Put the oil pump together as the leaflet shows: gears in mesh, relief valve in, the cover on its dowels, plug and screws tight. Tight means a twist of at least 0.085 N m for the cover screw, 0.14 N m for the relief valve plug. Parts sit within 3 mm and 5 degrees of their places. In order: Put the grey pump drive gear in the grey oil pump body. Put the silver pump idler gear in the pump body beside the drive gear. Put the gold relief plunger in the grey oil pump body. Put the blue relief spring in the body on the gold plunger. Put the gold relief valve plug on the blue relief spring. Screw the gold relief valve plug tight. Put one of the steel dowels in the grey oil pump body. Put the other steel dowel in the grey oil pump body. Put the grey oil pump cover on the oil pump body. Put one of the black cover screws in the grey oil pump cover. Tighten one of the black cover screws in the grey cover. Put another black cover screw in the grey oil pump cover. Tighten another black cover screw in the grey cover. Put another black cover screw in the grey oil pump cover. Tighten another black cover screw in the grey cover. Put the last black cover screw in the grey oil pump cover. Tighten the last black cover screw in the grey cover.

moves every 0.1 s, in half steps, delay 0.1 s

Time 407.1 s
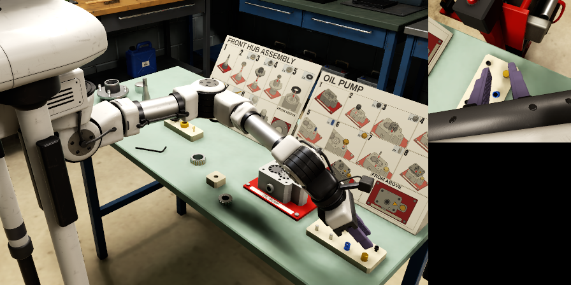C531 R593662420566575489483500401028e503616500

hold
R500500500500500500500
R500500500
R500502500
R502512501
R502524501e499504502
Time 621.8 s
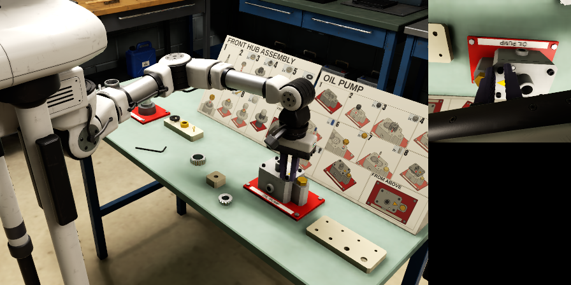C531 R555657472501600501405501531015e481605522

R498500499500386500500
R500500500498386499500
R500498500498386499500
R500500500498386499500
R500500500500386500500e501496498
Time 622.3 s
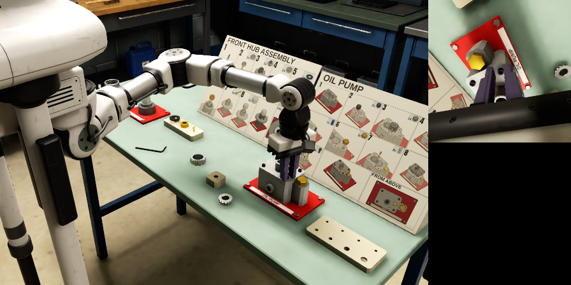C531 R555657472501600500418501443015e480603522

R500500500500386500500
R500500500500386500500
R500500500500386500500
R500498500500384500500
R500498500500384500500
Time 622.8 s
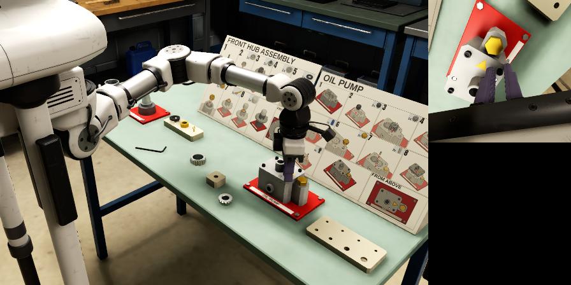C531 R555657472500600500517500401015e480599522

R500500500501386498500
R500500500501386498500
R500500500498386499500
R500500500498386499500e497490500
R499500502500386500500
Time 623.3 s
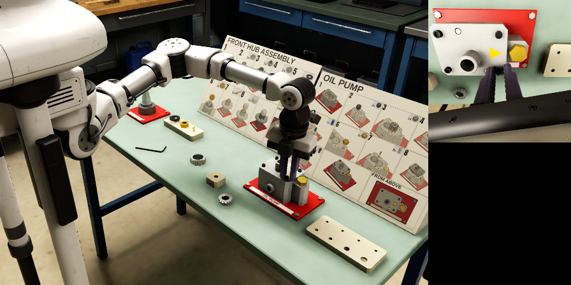C531 R555656472501600500593499464015e480595521

R500500500500386500500
R500500500500386500500
R500498500500386500500
R500500500500410500500
R500500500500454500500
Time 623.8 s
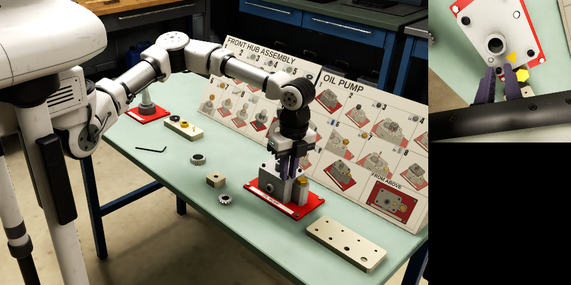C531 R555656472501600501582499557015e479590520

hold
hold
R500500500500500500485
hold
hold
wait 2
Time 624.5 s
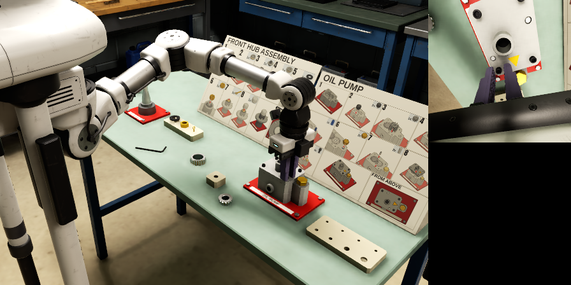C531 R555656472500600500579499561009e479590520

hold
R502500501500524500500
R502500501500568500500e502520504
R502500501501602498500
R502500501500614500500
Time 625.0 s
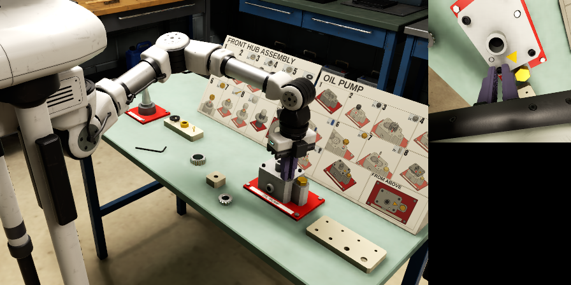C531 R555656472500600501597500525009e480593521

R503500502500616500500
R503500502500616500500
R503500502498614499500
R504500501500614497500
R504500501501616498500
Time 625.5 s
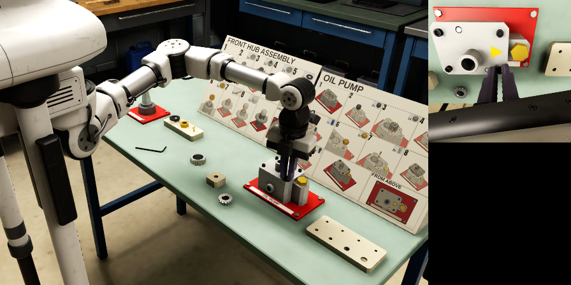C531 R554657472500600500571500430009e480597522

R504500501501616498500
R504500501500616500500e500518503
R504500501498616499500
R506498499498616499500
R506498499500614497500
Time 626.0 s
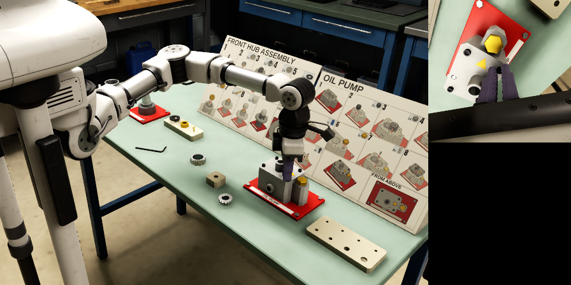C531 R554657472500600500486500401009e480600522

R506498499501614498500
R506498499500616500500
R506498499498616499500
R504498498498616499500
R504498498498616499500
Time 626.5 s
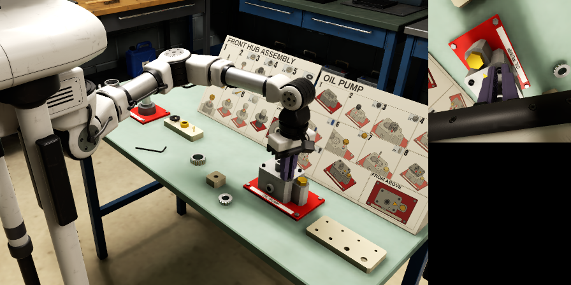C531 R554657472500600501404500471009e480603522

R504498498500616500500e502518501
R504498498500616500500
R504498498498616499500
R504498498498614499500
R503498500500614500500
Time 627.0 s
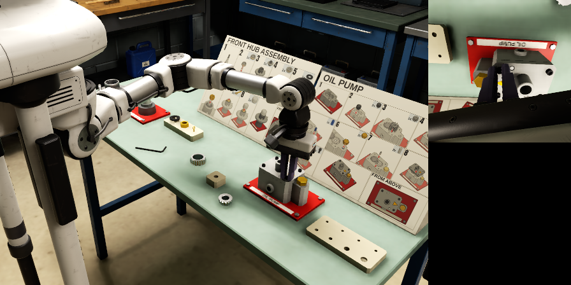C531 R555657472500600500426500567009e481606522

R503498500501616498500
R503500500500616500500
R503500500500616500500
R503500500500616500500
R503498500501592498500
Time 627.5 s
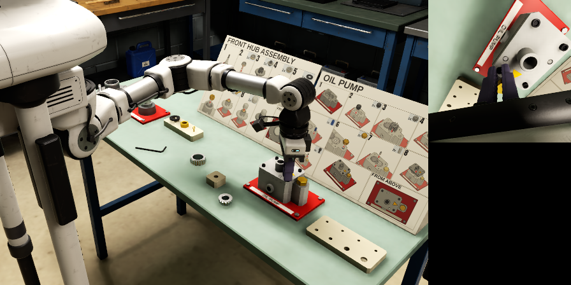C531 R555657472500600501520499598009e481607522

R503498500501546498500
R502498501498514499500
hold
hold
hold
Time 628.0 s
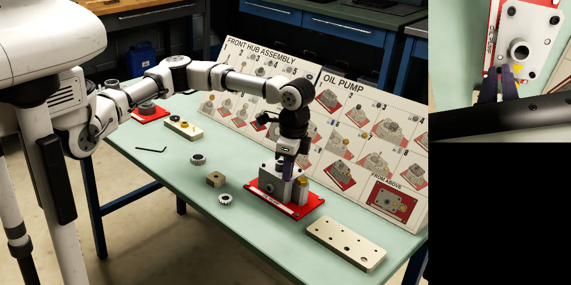C531 R555657472500600500540500592009e481608522

R503498500501500498510
R502498501501500498507
hold
hold
R501500498500474500500
R500500500500430500500e500502500
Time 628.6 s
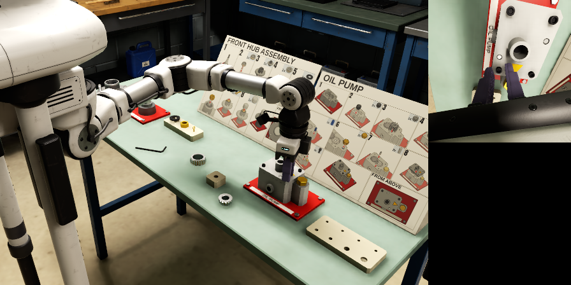C531 R555657472501600500538499592016e481607522

R500500500500398500500
R500500500500388500500
R500500500500386500500
R500500500498386499500
R500500500498386499500
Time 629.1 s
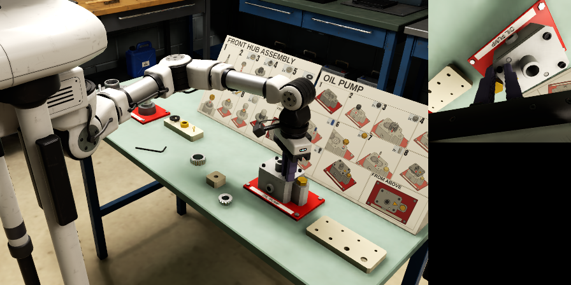C531 R555657472501600501459499591016e481606522

R500500500498386499500e500500500
R501500498500386500500
R500502500500386500500
R500500500500386500500
R500500500498384499500
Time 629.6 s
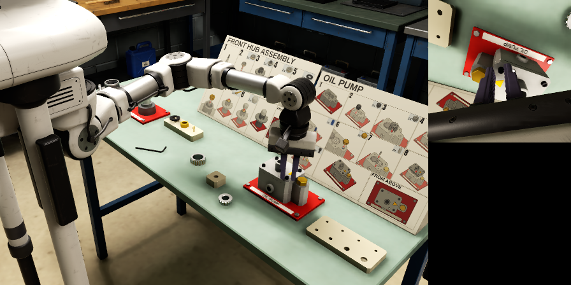C531 R555657472501600501400501502016e481604522

R500500500498384499500
R500500500500386500500
R500500500500386500500e501494498
R500500500500386500500
R500500500500386500500
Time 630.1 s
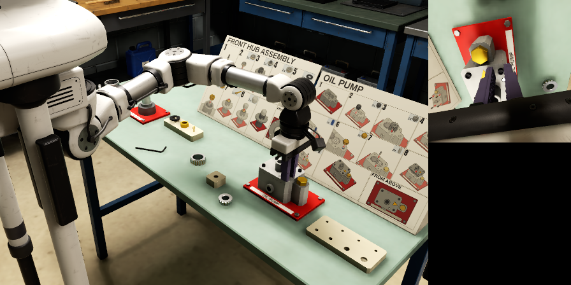C531 R555657472500600500448501415016e480602522

R500500500501386498500
R500500500501386498500
R500500500498386499500
R500500500498386499500
R499500502500386500500e497492500
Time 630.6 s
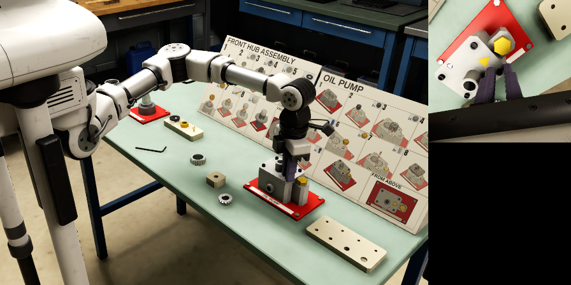C531 R555657472501600500546500411016e480598522

R500500500500386500500
R500500500500384500500
R500500500500384500500
R498500499500386500500
R500500500500386500500
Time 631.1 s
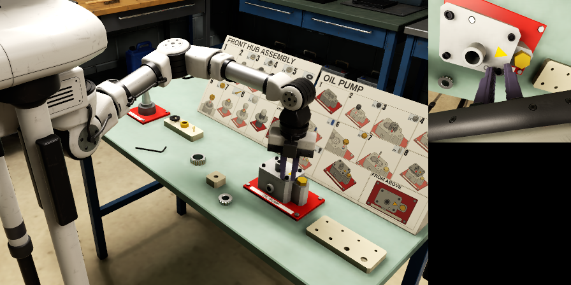C531 R555657472500600500600500494016e480594521

R500500500500386500500
R500500500500410500500e498490499
R500500500501454498500
hold
R500500500500500500500
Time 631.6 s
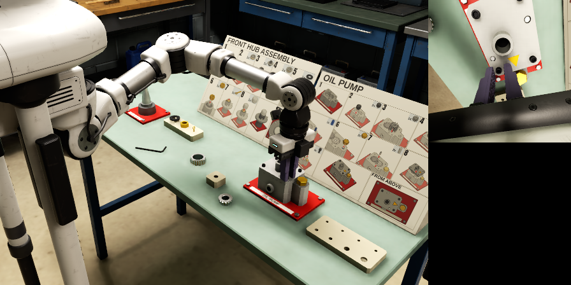C531 R555657472501600501579499562016e479592521

R500500500500500500484
hold
hold
hold
hold
hold
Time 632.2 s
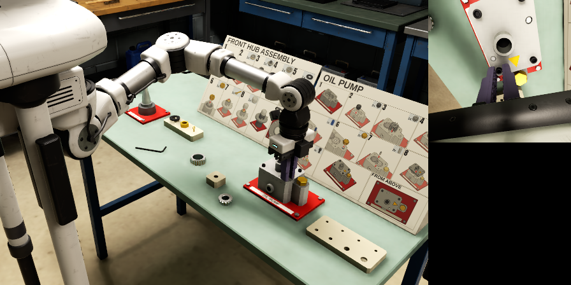C531 R555657472501600501579499562009e479592521

R502500501500526500500
R502500501500570500500
R502500501500602500500
R502500501500612500500
R503498502500614500500
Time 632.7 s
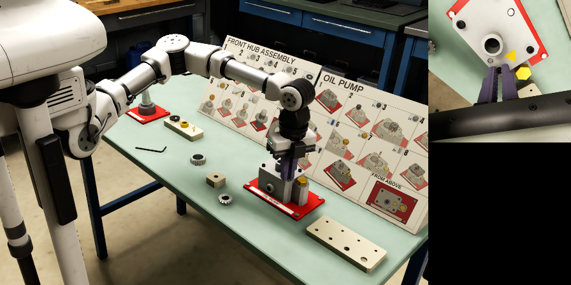C531 R555657472501600501597499524008e480593521

R503498502500616500500
R504498501500616500500
R504498501501616498500e503524502
R504498501500616497500
R506498502498616499500
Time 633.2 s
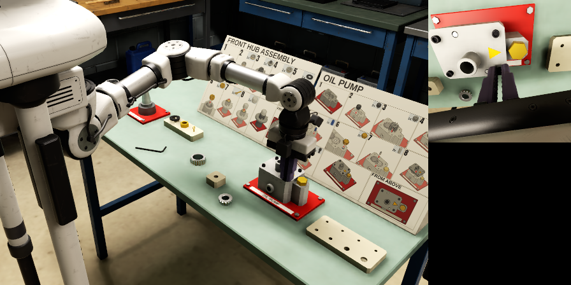C531 R554657472500600501571501430008e480598522

R506498502500616500500
R506498499501616498500
R506498499500614497500
R506498499498616499500
R506498499498616499500
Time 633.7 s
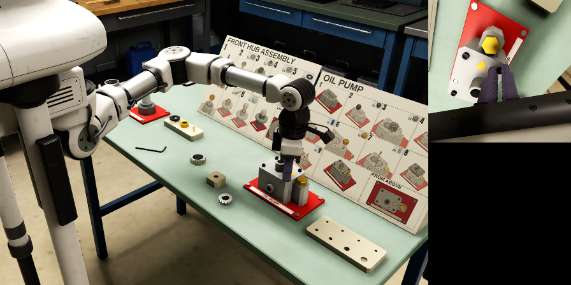C531 R554657472500600501476501403008e480601522

R506498499498616499500
R506498499498616499500
R504498498498616499500
R504498498498616499500
R504498498498616499500
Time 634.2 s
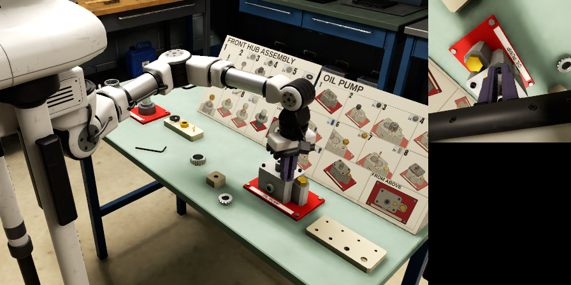C531 R554657472500600501402500481008e480604522

R504498498498616499500
R504498498500616500500e503516500
R504498498501616498500
R504498498500616500500
R503498500500616500500
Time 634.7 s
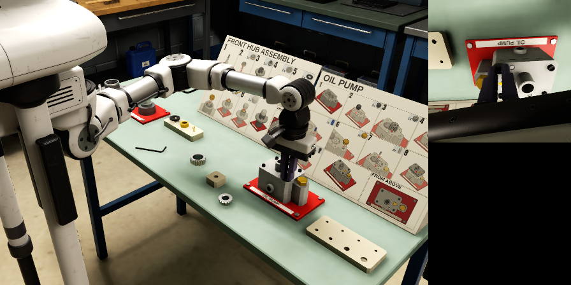C531 R555657472500600501433500574008e481607522

R503498500500616500500
R503498500498614499500
R503498500498614499500
R503498500500592500500
R503498500501548498500
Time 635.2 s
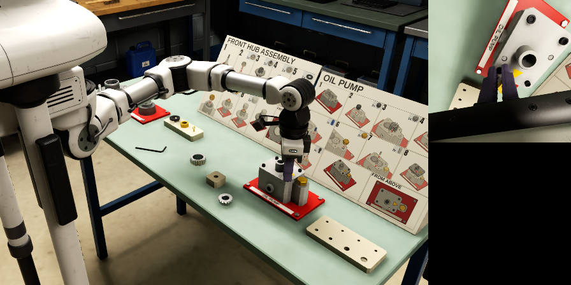C531 R555657472500600500528500596008e481608522

hold
hold
R502498501500500500510
R502498501500500500507
hold
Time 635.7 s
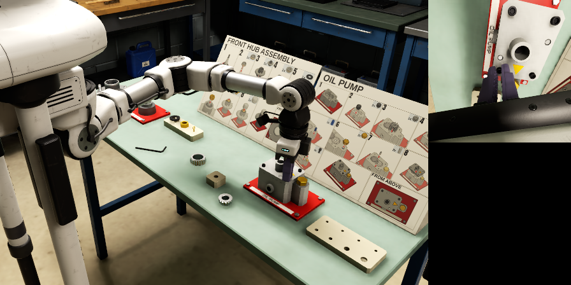C531 R555657472500600500539500592008e481608522

hold
R500500500501494498500
R500500500501456498500
R500500500498412499500e500502500
R500500500498390499500
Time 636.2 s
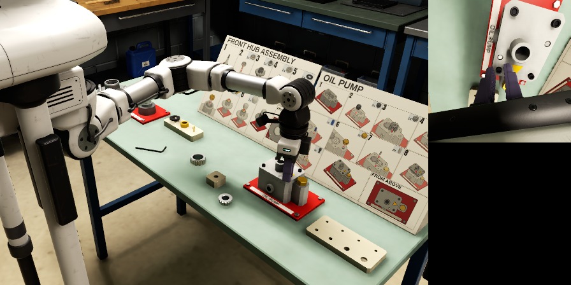C531 R555657472501600501519499598015e481607522

R500502500500386500500
R500500500500386500500
R501500498498386499500
R500500500498386499500
R498500499498386499500e500498500
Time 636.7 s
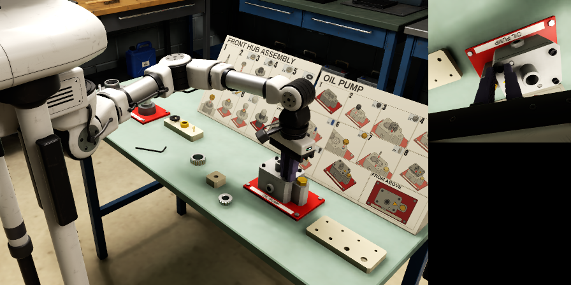C531 R555657472501600501426500567015e481606522

R498500499500386500500
R500500500500386500500
R500500500498384499500
R500500500498384499500
R500500500500386500500
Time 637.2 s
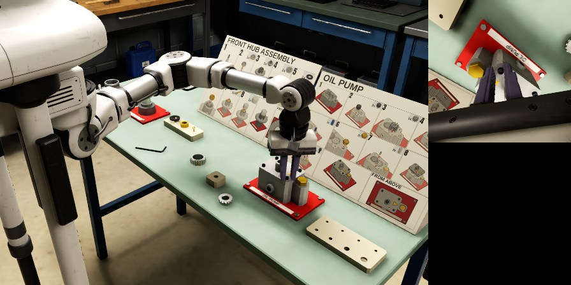C531 R555657472501600501402501481015e480604522

R503500500500386500500
R501500498498386499500e501496498
R500500500498386499500
R499500502500386500500
R499500502500386500500
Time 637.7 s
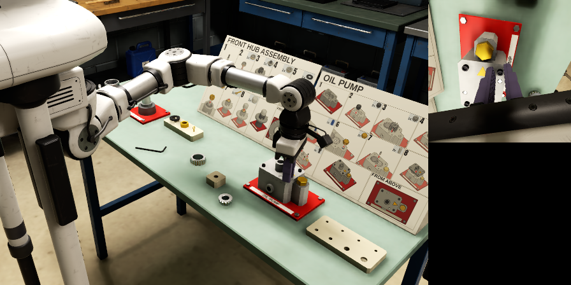C531 R555657472501600500466500406015e480602522

R500500500500386500500
R500500500500386500500
R500500500500386500500e497490500
R500500500501386498500
R500500500501384498500
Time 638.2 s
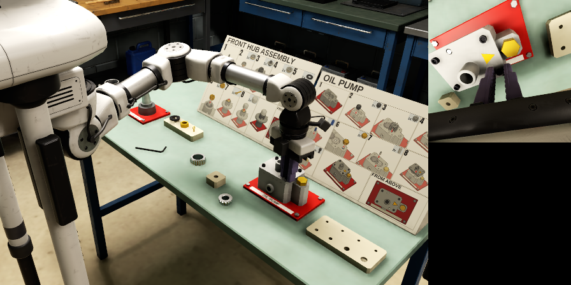C531 R555657472501600500571500429015e480598522

R500500500500384500500
R500500500498386499500
R500500500498386499500e498490499
R500500500500386500500
R500500500500394500500
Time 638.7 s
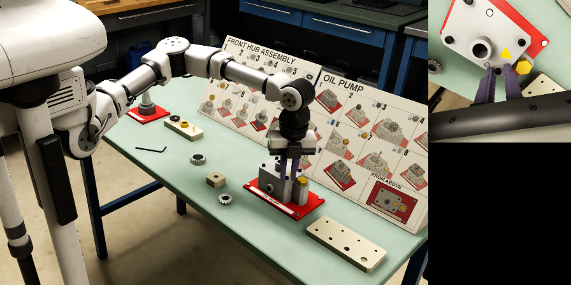C531 R555657472501600500599499515015e480595521

R500500500500432500500
R498500499500472500500
hold
R500500500500500500485
hold
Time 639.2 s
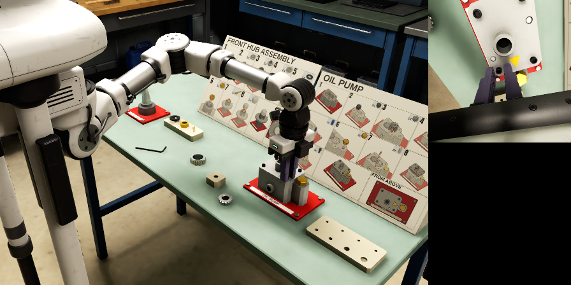C531 R555657472501600501579499562015e479592521

hold
hold
hold
hold
R502500501500508500500
R502500501500546500500
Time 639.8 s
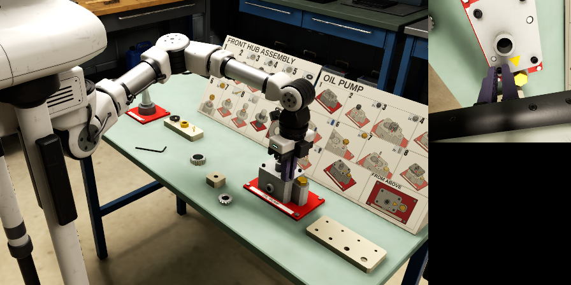C531 R555657472500600500580499560009e479592521

R502500501500588500500
R502500501500610500500
R503500502500616500500
R503500502501616498500
R503500502501616498500e503522502
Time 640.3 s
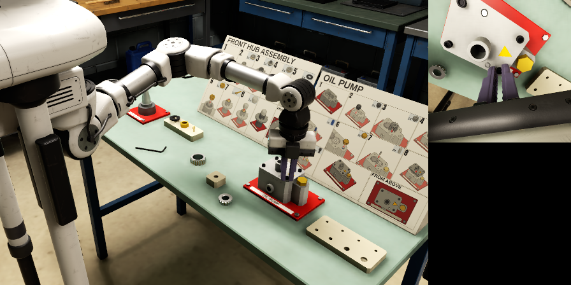C531 R555657472500600500599500484009e480595521

R504500501500616500500
R504500501500616500500
R506500502498616499500
R506500502500616497500
R506500502500614497500
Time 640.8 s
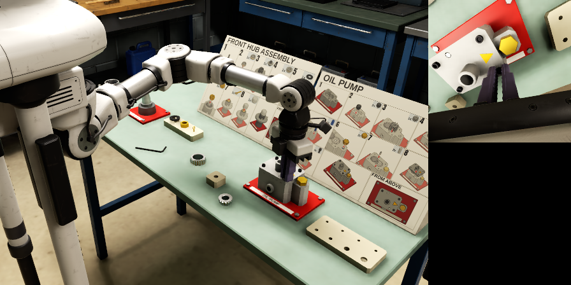C531 R554657472500600500527500404009e480600522

R506500499500616497500
R506500499500616500500
R506500499500616500500
R506500499498616499500
R506500499500616497500e502518501
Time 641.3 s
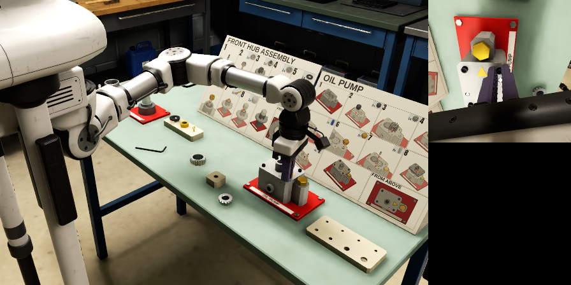C531 R554657472500600501439500421009e480602522

R506500499500616497500
R504500498498616499500
R504500498500616500500
R504500498500616500500
R504500498500616500500
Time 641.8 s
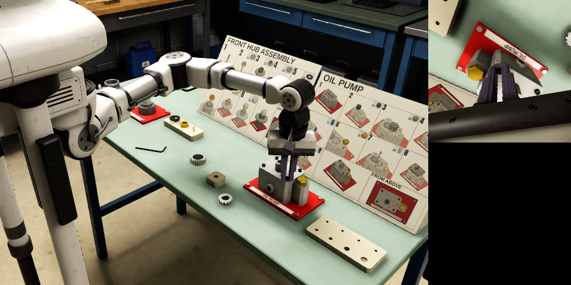C531 R555657472500600501402500522009e481605522

R504500498498616499500
R504500498498616499500
R503500500500616500500
R503500500500616500500e504514498
R503500500500616500500
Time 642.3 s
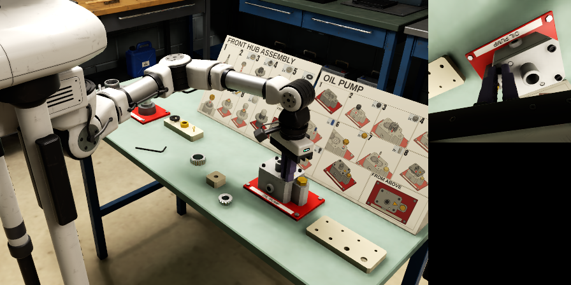C531 R555657472500600501459500591009e481606522

R503500500500616500500
R503500500501608498500
R503500500501570498500
hold
R503500500500506500500
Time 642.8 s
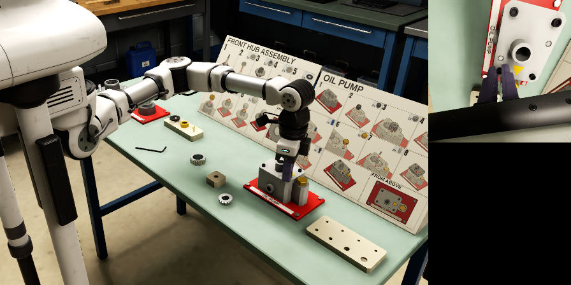C531 R555657472500600501539499592008e481608522

hold
hold
R503500500500500497510
R503500500500500497507
hold
hold
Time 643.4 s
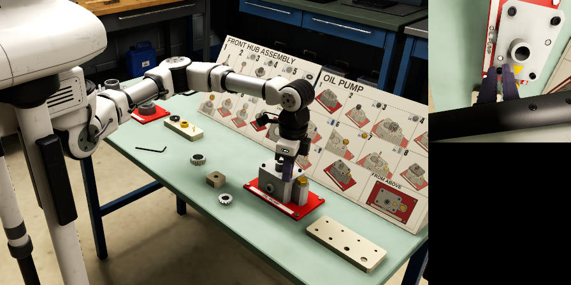C531 R555657472501600501539499592019e481608522

R500500500500492500500
R500500500500454500500
R500500500500412500500
R500500500500390500500
R500500500498384499500
